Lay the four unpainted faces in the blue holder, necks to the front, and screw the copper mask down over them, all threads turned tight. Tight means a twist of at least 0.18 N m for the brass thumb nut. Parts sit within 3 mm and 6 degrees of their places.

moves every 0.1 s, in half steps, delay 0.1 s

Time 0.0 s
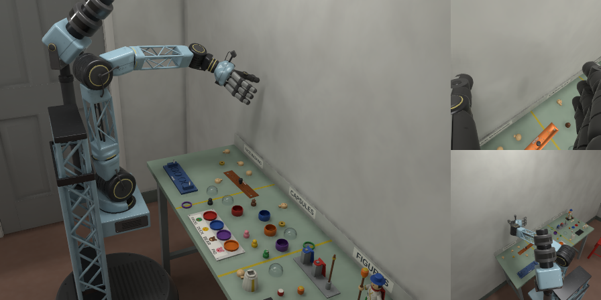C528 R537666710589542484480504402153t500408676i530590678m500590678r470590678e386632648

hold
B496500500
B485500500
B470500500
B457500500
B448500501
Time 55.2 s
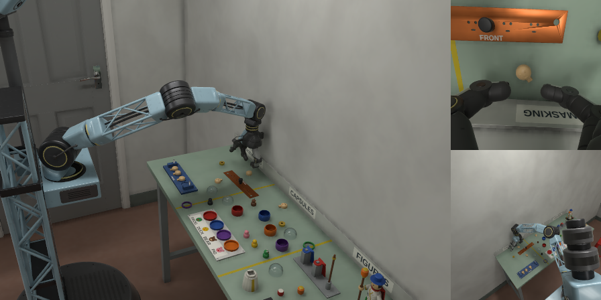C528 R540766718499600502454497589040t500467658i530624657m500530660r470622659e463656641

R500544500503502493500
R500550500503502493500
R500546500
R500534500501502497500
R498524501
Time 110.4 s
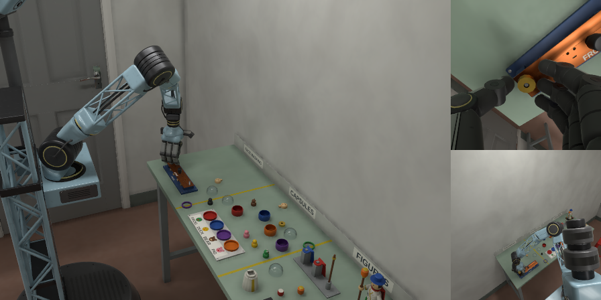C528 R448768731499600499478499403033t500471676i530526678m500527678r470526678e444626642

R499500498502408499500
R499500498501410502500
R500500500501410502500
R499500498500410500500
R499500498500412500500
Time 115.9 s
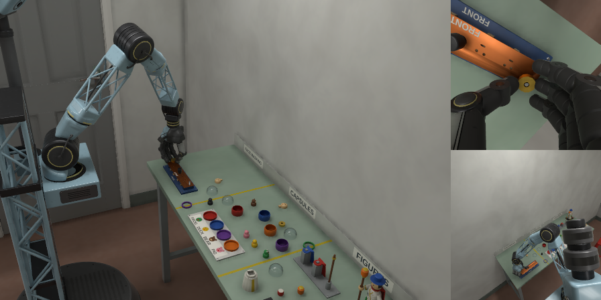C528 R448768731500600501427499568022t500478676i530517677m500522679r470517677e422608663

R497500499500548500500e507504493
R498500501500520500500t500499500i500502500m500501500r500502500
Rt500499500i500502500m500501500r500502500
Rt500498500i500503500m500502500r500503500
Rt500495499i500506500m500504499r500506500
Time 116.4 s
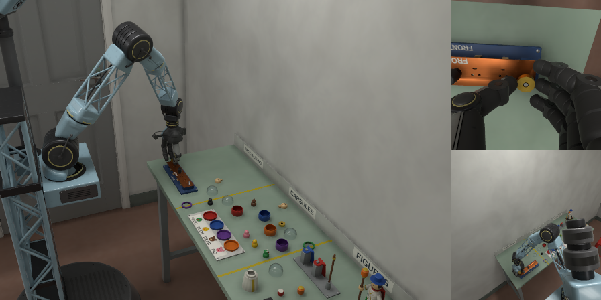C528 R448768731500600501458499591026t500475676i530519677m500524679r470518677e422608663

Rt500495500i500506501r500507501
R499500498500498500500i500506501
R500500500500478500500t500499500m500501500r500504501
R500500500500450500500
R502500499500426500500
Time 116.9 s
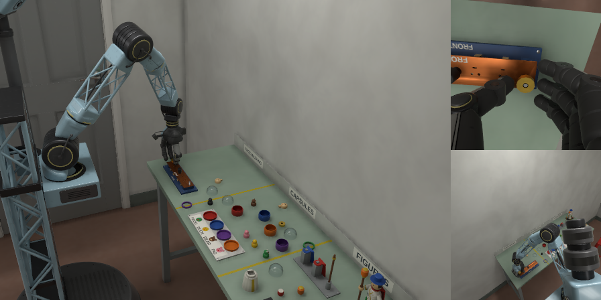C528 R448768731500600501452499588034t500471676i530526678m500528678r470525678e422609662

R502500499500412500500
R501500502500406500500m500499500
R501500502500406500500
R500500500501406502500
R500500500501404502500
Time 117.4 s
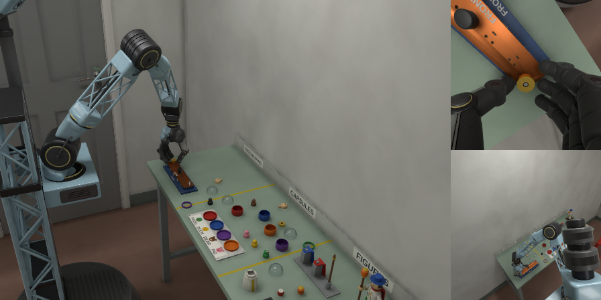C528 R448768731500600501404499527033t500471676i530526678m500527678r470526678e431614654

R501500502500404500500
R501500502500406500500
R500502500500406500500
R499502498501406502500
R497500499501406502500
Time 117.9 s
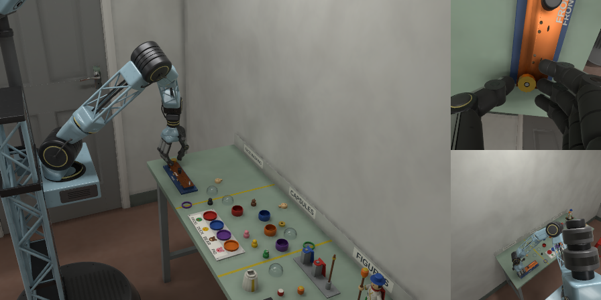C528 R448768731499600500419499441033t500471676i530526678m500527678r470527678e441623645

R500500500500408500500
R500500500500410500500
R498502501501410502500
R499502498501410502500
R499500498500410500500
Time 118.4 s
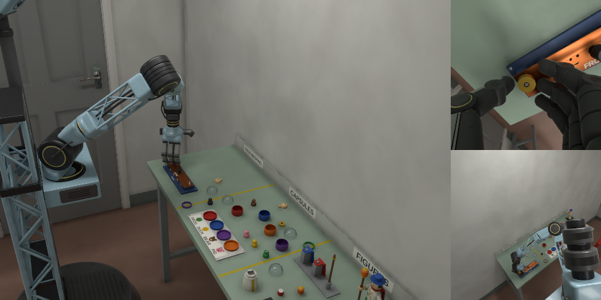C528 R448768731499600499492499400033t500471676i530526678m500527678r470527678e450633637

R498500501502410499500
R500500500501412502500
R499500498501414502500
R498500501501414502500
R499500498500414500500e521540480
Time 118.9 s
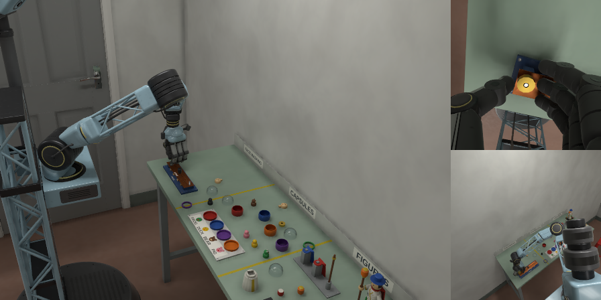C528 R448768731500600499568499427033t500471676i530526678m500527678r470527678e456642631

R501500497500414500500
R499502498500414500500
R500500500501414502500
R502500499501412502500
R501500497501414502500
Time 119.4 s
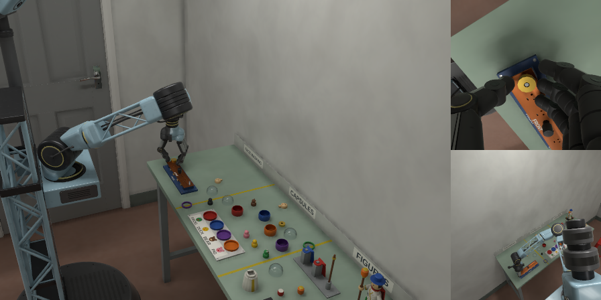C528 R448768731501600499600499499033t500471676i530526678m500527678r470527678e461652626

R500500500500416500500
R500500500500418500500
R502500499500418500500
R502500499501418502500t500502500i500499500m500498500r500498500
R502500499501424502500t500504500i500496500m500495500r500495500
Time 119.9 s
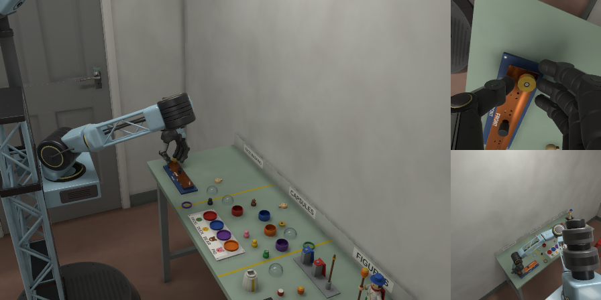C528 R448768730501600500571499571033t500471676i530526678m500527678r470527678e464660623

R501502497500438500500e510526489
R500500500500464500500t500504500i500496500m500495500r500495500
R498500501500488500500t500504500i500496500m500501500r500496500
Rt500501500i500501500m500499499r500500499
Rt500503499i500499500m500497499r500500499
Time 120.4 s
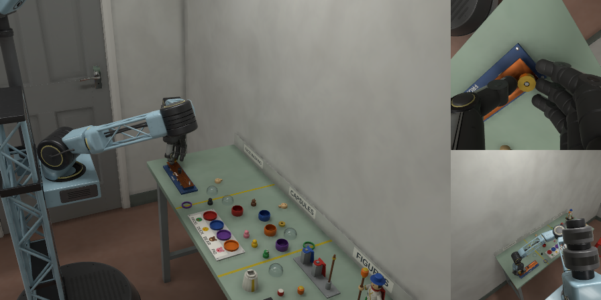C528 R449768730500600501532499595025t500475676i530522678m500524678r470521678e466665621

R500500500500508500500t500505498i500499499m500495499r500499499
R500500500500530500500m500495499
R500500500500556500500t500506498i500497499m500495499r500497500
R498498501499572498500
R498498501499580498500m500494499e490474511
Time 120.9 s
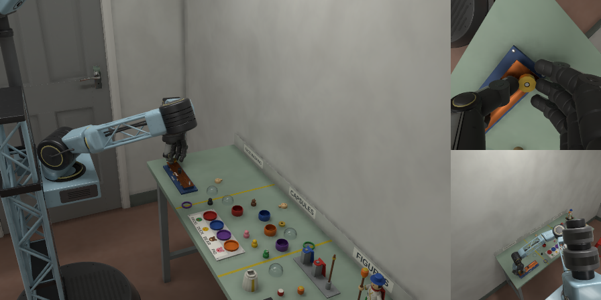C528 R448768730500600501552499585023t500478675i530520677m500524678r470519677e465663621

R498500501500582500500
R500498500500584500500i500499500r500499500
R500498500500584500500
R501500502500584500500m500494498
R501498502500586500500
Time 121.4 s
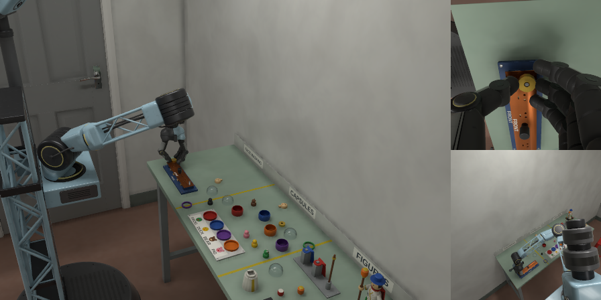C528 R448768730501600500597499525022t500478675i530519677m500523678r470517677e462655624

R501498502499586498500e487470517
R500500500499586498500
R501500502500586500500
R501498502500586500500
R501498502500586500500
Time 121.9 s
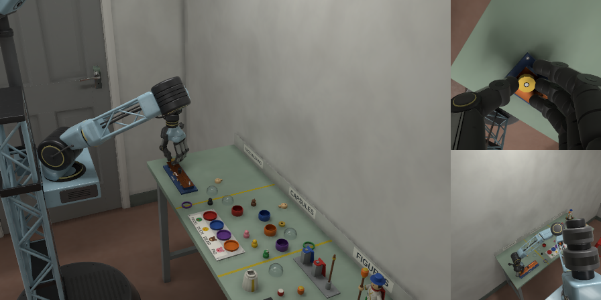C528 R448768731501600499585499448022t500478675i530518677m500523678r470517677e458646629

R500498500499586498500
R502498499499588498500
R502498499500590500500
R502498499500590500500e478470518
R502498499500590500500
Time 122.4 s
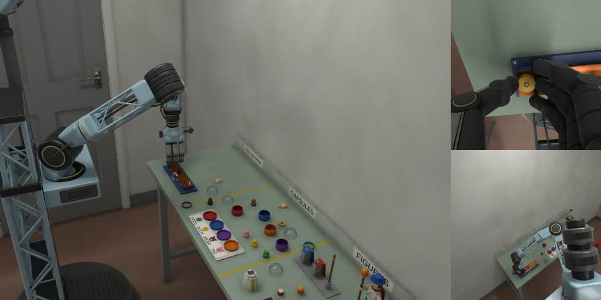C528 R448768731500600499520499402022t500478675i530518677m500523678r470517677e452636635

R502498499500590500500
R501498497499590498500
R501498497497592499500
R499498498498594501500
R499498498500594500500
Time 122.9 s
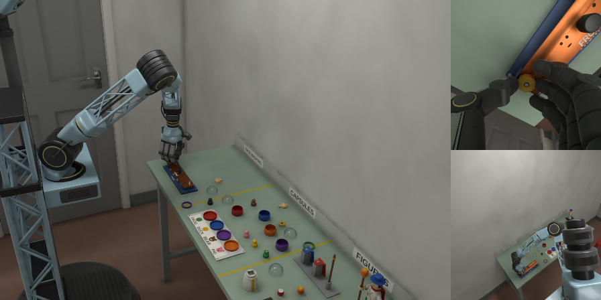C528 R448768731499600499440499420022t500478675i530518677m500523678r470517677e445627641

R499498498500594500500m500494498
R499498498500596500500
R498498497500596500500
R498498497497594499500
R498498497497594499500
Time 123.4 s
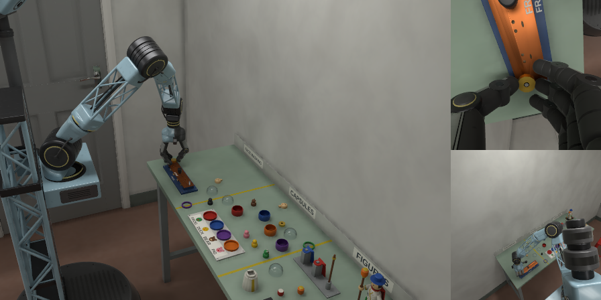C528 R448768731499600501400499497022t500478675i530518677m500523678r470517677e435617650

R497498499500594500500
R496498498500594500500
R497498499500590500500t500503499m500497499
R497498499500578500500t500501500m500499500
R497498499500556500500t500499500i500501500m500501500r500501500
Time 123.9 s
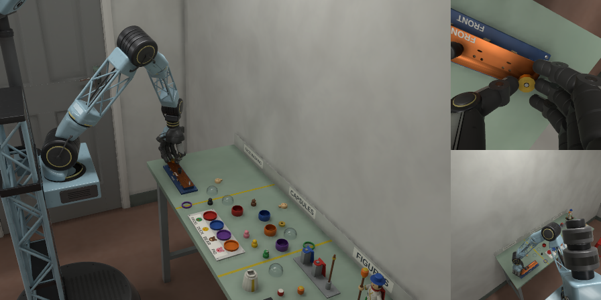C528 R448768731500600501434499575022t500477675i530518677m500523678r470517677e425610659

R497498499498528501500m500501500
Rt500499500i500502500m500502500r500502500
Ri500502500r500502500
Rt500496500i500504500m500504500r500504500
Rt500496499m500502500
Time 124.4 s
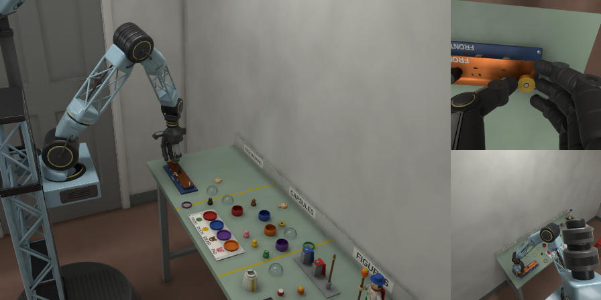C528 R448768730499600501455499589026t500475676i530520677m500525678r470519677e422609662

hold
R500500500500488500500t500498500i500503501r500505501
R500500500500462500500i500503501
R500500500500438500500i500503501r500504501
R502500499502420499500i500503501
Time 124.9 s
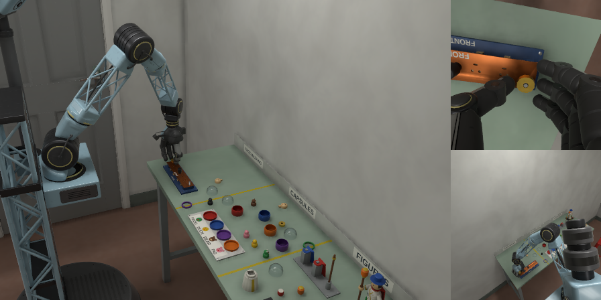C528 R448768730499600501444499583032t500471675i530524677m500527678r470524678e424609661

R502500499500412500500r500502500e541524460
R503500501500410500500
R501502502501410502500
R498502501501408502500
R500500500501408502500
